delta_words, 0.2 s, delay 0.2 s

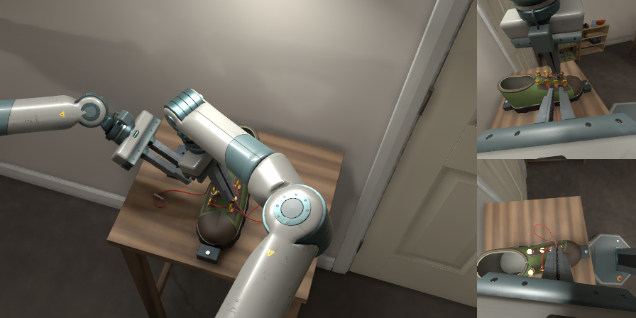R -16 1156 624, 31 93 -19, -53 0 -85, 3. L -108 1156 671, 80 50 -34, -39 0 -92, 13. Base. Camera 1279, 1 85 53, 100 -1 0

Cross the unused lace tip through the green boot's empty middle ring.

R left 13 down 10 away 11 tipaway 4 ccw 4 tipleft 7 close 3 L right 11 down 8 near 5 B500500500
